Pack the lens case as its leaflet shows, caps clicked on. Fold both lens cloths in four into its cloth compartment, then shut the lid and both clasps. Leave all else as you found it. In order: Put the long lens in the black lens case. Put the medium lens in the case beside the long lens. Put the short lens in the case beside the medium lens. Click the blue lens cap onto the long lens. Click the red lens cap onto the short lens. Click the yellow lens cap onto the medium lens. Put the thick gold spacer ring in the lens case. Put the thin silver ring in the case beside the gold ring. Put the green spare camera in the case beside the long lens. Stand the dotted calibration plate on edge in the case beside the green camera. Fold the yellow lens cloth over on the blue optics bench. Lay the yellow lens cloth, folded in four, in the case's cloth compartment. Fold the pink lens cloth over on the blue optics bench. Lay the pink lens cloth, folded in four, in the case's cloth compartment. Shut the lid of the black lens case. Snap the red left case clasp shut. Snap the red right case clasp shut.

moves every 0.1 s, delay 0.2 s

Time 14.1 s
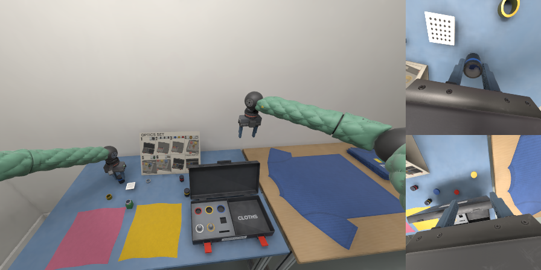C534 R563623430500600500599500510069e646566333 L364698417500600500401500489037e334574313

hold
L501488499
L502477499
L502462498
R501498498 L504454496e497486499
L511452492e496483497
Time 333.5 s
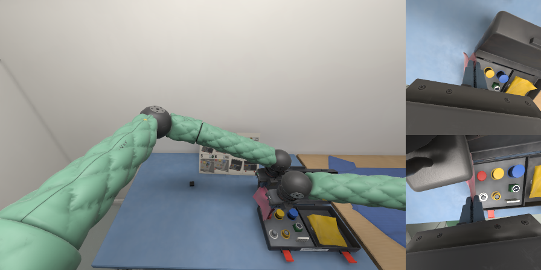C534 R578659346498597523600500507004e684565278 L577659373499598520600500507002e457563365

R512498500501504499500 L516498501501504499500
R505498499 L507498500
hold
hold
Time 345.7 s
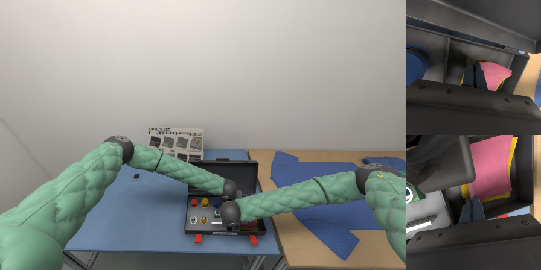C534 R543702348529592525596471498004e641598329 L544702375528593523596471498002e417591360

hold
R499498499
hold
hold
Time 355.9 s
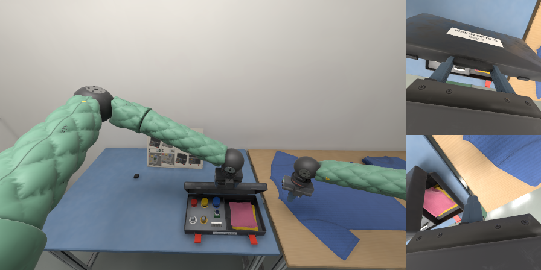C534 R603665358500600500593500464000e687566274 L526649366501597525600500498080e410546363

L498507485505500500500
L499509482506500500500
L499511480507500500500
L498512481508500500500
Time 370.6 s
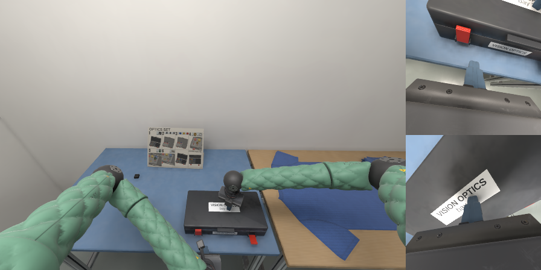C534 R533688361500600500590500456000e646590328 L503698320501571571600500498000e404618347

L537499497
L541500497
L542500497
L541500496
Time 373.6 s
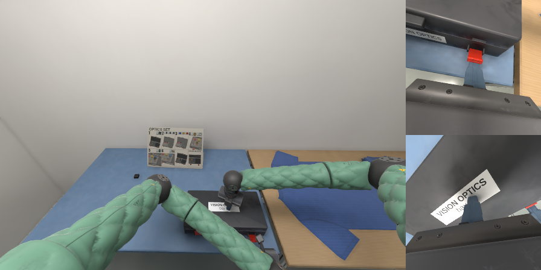C534 R532688361500600500590500456000e646590328 L558701327501571571600500498000e452628346

L500491509
L499493509
L499495508
L499497506
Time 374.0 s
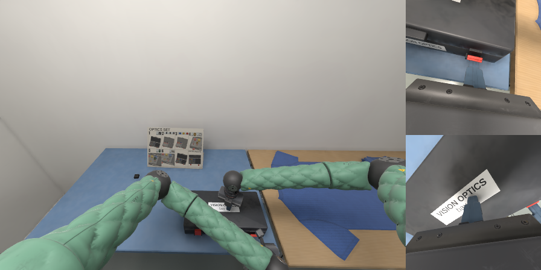C534 R532688361500600500590500456000e645590328 L558697330501571571600500498000e451625348

L499499504
L499499503
L499499504
hold
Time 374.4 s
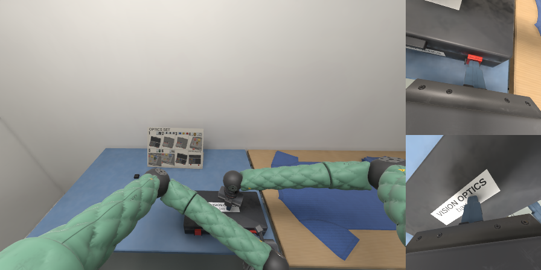C534 R532688361500600500590500456000e645590328 L558696332501571571600500498000e450624349

L499500505
hold
hold
hold
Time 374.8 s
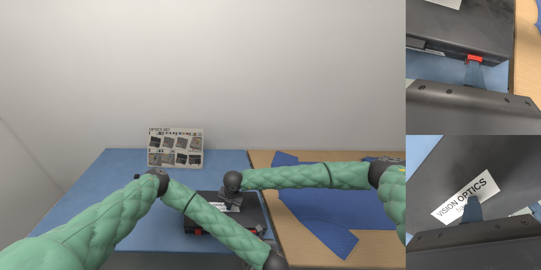C534 R532688361500600500590500456000e645590329 L558696333501571570600500498000e450624349

L498499499
L496499493
L492500484
L488500478
L482501478
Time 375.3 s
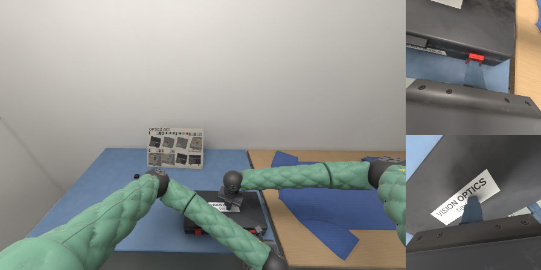C534 R532688361500600500590500456000e645590328 L557696331501571571600500498000e450624348

L478501482
L475501486
L475501488
L480501490
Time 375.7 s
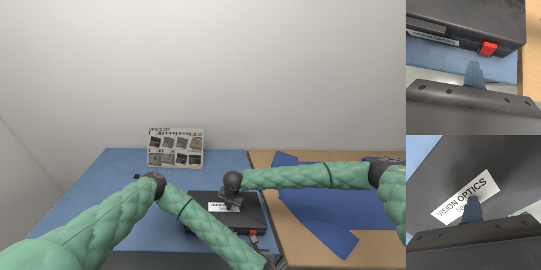C534 R532688361500600500590500456000e645590328 L550697323501571571600500498000e447627347

L488500493
L494500496
hold
hold
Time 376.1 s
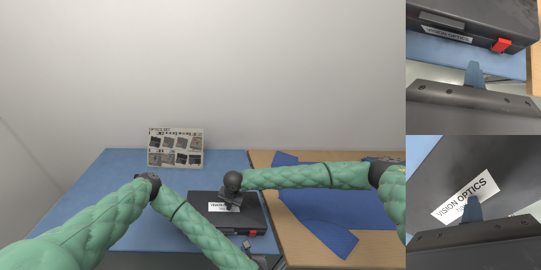C534 R533688361500600500590500456000e646590328 L544698320501571571600500498000e442628347

hold
R499496499 L491494499500500500510
R500488499 L481490499500500500520
R500476498 L470484499
R503469496500500500513 L462481499500500500512
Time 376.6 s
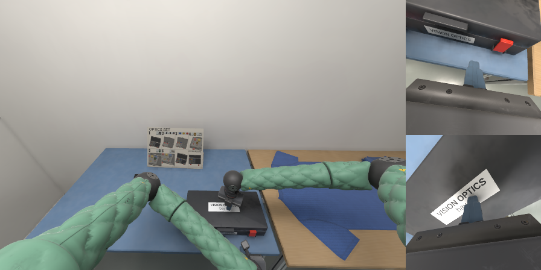C534 R533687360500600500590500456000e646590328 L541697320501571571600500498008e440627347

R510470492 L458480500499500500500e461480509
R518475488500500500527 L456482501497500500511
R523481486 L458483502496500500500
R526483485500500500517 L457482503496500501511
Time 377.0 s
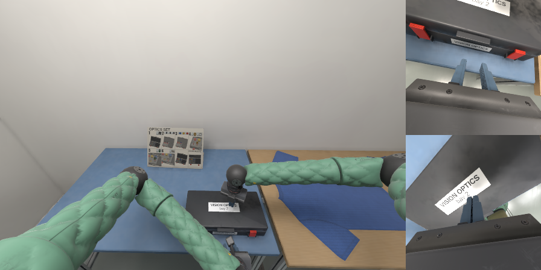C534 R536676359500600500590500456012e650584326 L527690320502572570600500498040e428622349

R526484485e522485480 L458482503496500501500
R526484485500500499513e522486479 L457483503495499500511
R525484485e521488478 L456483503495499500500
R525483484499500500513 L456483503496500500510
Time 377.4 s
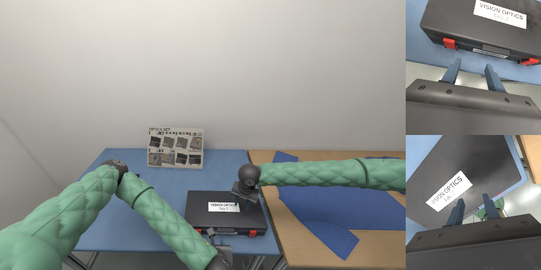C534 R547670353500600500590500456050e660579317 L509683321501576565600500498062e409613351

R526483484 L456482503496500500500
R526484484500500500513 L456483502496500500511
R525484484 L458483502496500501500
R525484485500500499513 L457483503496500501511e448464484
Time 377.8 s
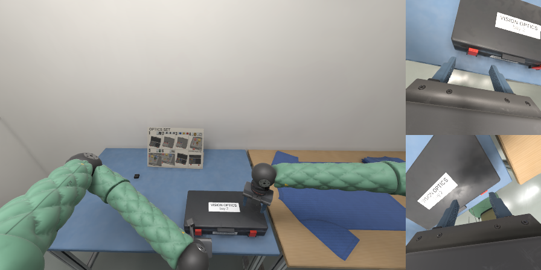C534 R558663347500600500590500456076e670574306 L492676323501580560600500498083e388603348

R525484485 L465486503496500500500
R523485486 L481493502
R515490490 L494498500
R506496496
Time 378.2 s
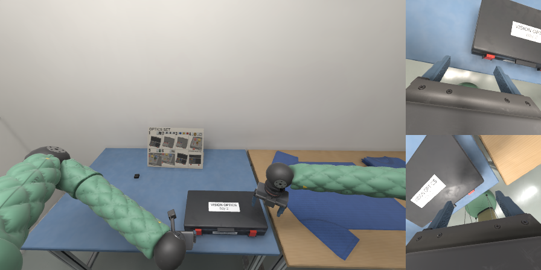C534 R569657341500600500590500456092e679570294 L477670325501583556600500498096e367590342

hold
hold
R498499499500500500500
hold
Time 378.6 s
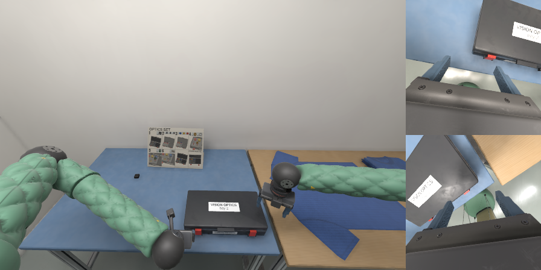C534 R571656340500600500590500456092e681568288 L476670325501583555600500498096e365589341

R499498498
hold
hold
hold
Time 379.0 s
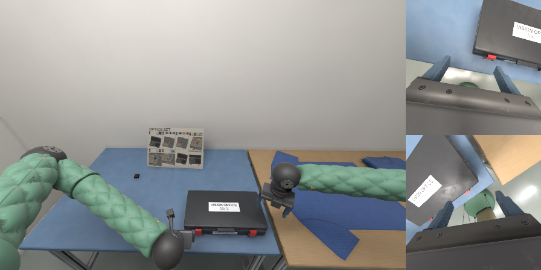C534 R571656340500600500590500456092e682568288 L476670325501583556600500498096e366589341

hold
hold
hold
hold
hold
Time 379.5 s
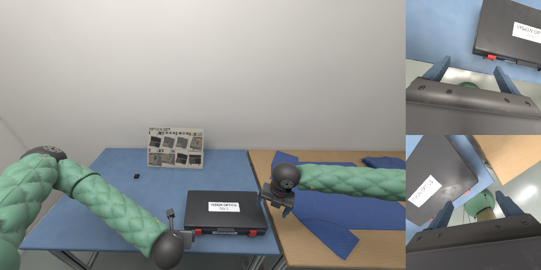C534 R571656340500600500590500456092e681568288 L476670325501583555600500498096e365589341

hold
hold
hold
hold
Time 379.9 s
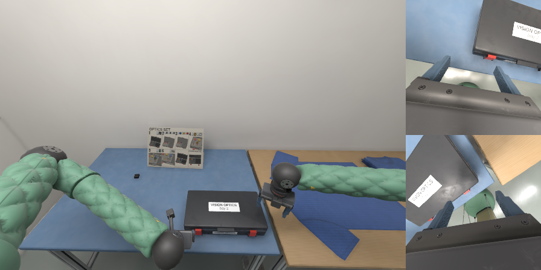C534 R571656340500600500590500456092e681568288 L476670325501583556600500498096e365589341

hold
hold
hold
hold
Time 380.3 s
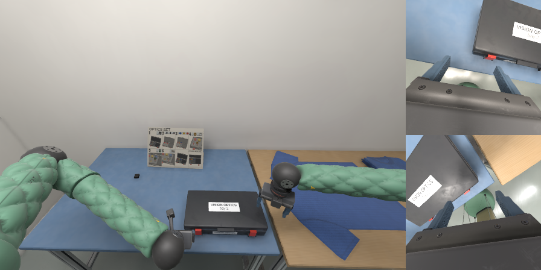C534 R571656340500600500590500456092e681568288 L476670325501583556600500498096e365589341

done
